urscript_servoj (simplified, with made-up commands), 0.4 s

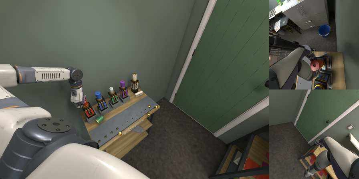R joints -1 142 -33 122 -32 7 163, 427 -456 392, 0 0 -100, 100 0 0, 96, tips 15 -12 123, 21 106 124, 4 106 125, -13 107 122, -28 104 102. L joints 37 103 -65 102 100 -76 -166, 293 586 231, 36 9 -93, 90 24 37, 35, tips 14 -22 124, 24 -72 125, 6 -72 126, -10 -43 56, -22 -42 51. Torso joints 849. Base. Head 32 44. Camera 119 43 765, 61 38 -69, 53 -85 0
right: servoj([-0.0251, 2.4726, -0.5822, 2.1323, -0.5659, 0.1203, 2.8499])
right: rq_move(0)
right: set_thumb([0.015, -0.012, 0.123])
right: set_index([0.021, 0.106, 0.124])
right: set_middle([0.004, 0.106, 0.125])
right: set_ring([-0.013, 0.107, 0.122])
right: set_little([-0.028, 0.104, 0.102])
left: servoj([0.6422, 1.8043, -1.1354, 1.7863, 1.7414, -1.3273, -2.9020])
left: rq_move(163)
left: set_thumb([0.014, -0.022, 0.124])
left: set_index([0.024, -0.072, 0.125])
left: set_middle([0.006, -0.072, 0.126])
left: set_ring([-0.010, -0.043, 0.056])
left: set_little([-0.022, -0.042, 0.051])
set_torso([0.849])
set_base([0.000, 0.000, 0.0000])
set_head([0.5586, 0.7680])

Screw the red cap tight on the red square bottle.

left: servoj([0.6430, 1.8097, -1.1391, 1.7899, 1.7537, -1.3103, -2.8425])
left: rq_move(146)
left: set_thumb([0.014, -0.018, 0.124])
left: set_index([0.024, -0.075, 0.125])
left: set_middle([0.006, -0.076, 0.126])
left: set_ring([-0.010, -0.042, 0.056])
left: set_little([-0.021, -0.041, 0.051])
set_base([0.000, 0.000, -0.0003])
